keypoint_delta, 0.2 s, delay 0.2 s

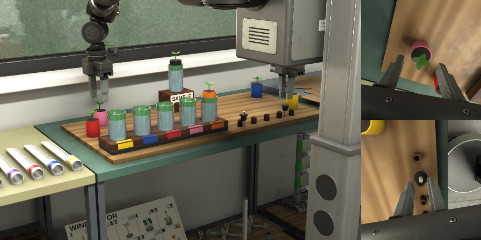R 350 424 1708, 0 100 0, 63 0 -78, 22. L -267 404 1634, 0 100 0, 65 0 -76, 56. Base. Camera 518, 0 29 96, 100 1 0

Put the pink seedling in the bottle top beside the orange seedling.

R499506500501500500501500500 L500509499 B500500500
